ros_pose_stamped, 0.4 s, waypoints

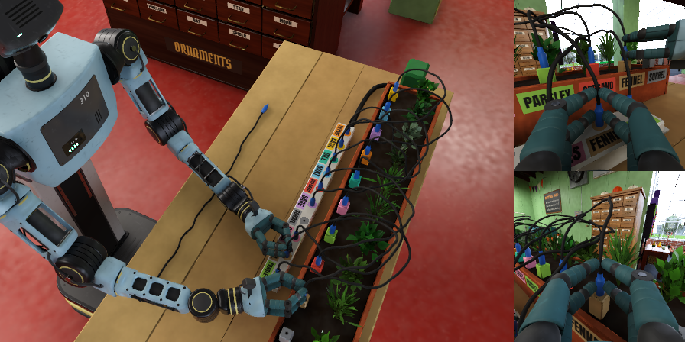R 741 -89 158, 83 56 4, 56 -83 5, 1, tips 19 -7 132, 19 10 132, -19 12 131, -19 -10 131. L 651 38 70, 91 -41 6, -40 -91 -8, 1, tips 19 6 132, 19 -11 132, -19 -11 131, -19 11 131. Base. Camera 840 -512 1202, -26 53 -81, 90 44 0
right_pose: {position: {x: 0.7411, y: -0.0892, z: 0.1585}, orientation: {x: -0.656, y: -0.219, z: -0.696, w: 0.195}}
right_gripper: {position: 0.0011}
right_thumb: {thumb_x: 0.0186, thumb_y: -0.0069, thumb_z: 0.1319}
right_index: {index_x: 0.0186, index_y: 0.0104, index_z: 0.1320}
right_middle: {middle_x: -0.0186, middle_y: 0.0120, middle_z: 0.1312}
right_ring: {ring_x: -0.0186, ring_y: -0.0104, ring_z: 0.1307}
left_pose: {position: {x: 0.6509, y: 0.0384, z: 0.0703}, orientation: {x: 0.665, y: -0.170, z: 0.717, w: 0.122}}
left_gripper: {position: 0.0007}
left_thumb: {thumb_x: 0.0185, thumb_y: 0.0058, thumb_z: 0.1317}
left_index: {index_x: 0.0186, index_y: -0.0111, index_z: 0.1318}
left_middle: {middle_x: -0.0186, middle_y: -0.0115, middle_z: 0.1312}
left_ring: {ring_x: -0.0186, ring_y: 0.0110, ring_z: 0.1307}
base: {forward: 0.0000, left: 0.0000, turn_left: 0.000}

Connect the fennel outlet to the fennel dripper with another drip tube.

right_pose: {position: {x: 0.7434, y: -0.0907, z: 0.1614}, orientation: {x: -0.663, y: -0.218, z: -0.688, w: 0.197}}
right_gripper: {position: 0.0000}
right_thumb: {thumb_x: 0.0186, thumb_y: 0.0181, thumb_z: 0.1169}
right_index: {index_x: 0.0186, index_y: -0.0256, index_z: 0.1080}
right_middle: {middle_x: -0.0186, middle_y: -0.0221, middle_z: 0.1096}
right_ring: {ring_x: -0.0186, ring_y: 0.0220, ring_z: 0.1102}
left_pose: {position: {x: 0.6532, y: 0.0396, z: 0.0725}, orientation: {x: 0.673, y: -0.171, z: 0.709, w: 0.121}}
left_gripper: {position: 0.0000}
left_thumb: {thumb_x: 0.0185, thumb_y: -0.0187, thumb_z: 0.1162}
left_index: {index_x: 0.0186, index_y: 0.0244, index_z: 0.1082}
left_middle: {middle_x: -0.0186, middle_y: 0.0221, middle_z: 0.1097}
left_ring: {ring_x: -0.0186, ring_y: -0.0214, ring_z: 0.1102}
base: {forward: 0.0001, left: 0.0002, turn_left: 0.000}
